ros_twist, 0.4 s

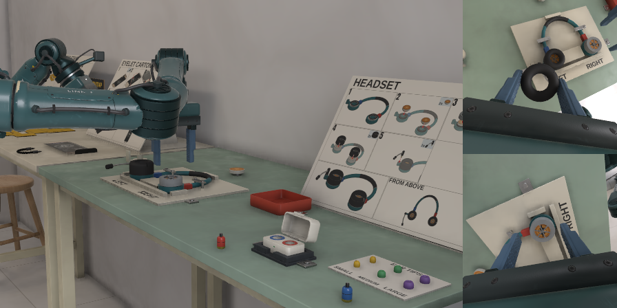R 538 -186 85, 0 -1 -100, -93 36 -1, 66. L 540 62 145, 43 -44 -79, -72 -70 0, 58. Camera -391 -1225 349, 72 67 -18, 68 -73 1

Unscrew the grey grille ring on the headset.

right_twist: {linear: {x: 0.008, y: 0.014, z: -0.012}, angular: {x: 0.00, y: 0.00, z: 0.00}}
right_gripper: {position: 0.066}
left_twist: {linear: {x: -0.001, y: 0.002, z: 0.001}, angular: {x: 0.00, y: 0.00, z: 0.00}}
left_gripper: {position: 0.049}
